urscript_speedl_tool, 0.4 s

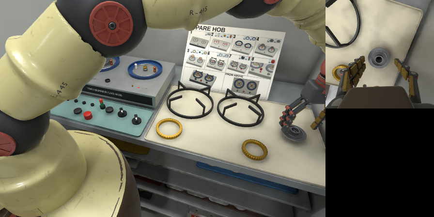R 484 506 483, -1 100 1, 100 1 -2, 95. Base. Camera 1381, -1 66 75, 100 1 0

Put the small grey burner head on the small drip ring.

speedl(in_tool([0.002, -0.005, 0.001, 0.00, 0.00, 0.00]), a=5)
rq_move(71)
set_base([0.000, 0.000, 0.000])
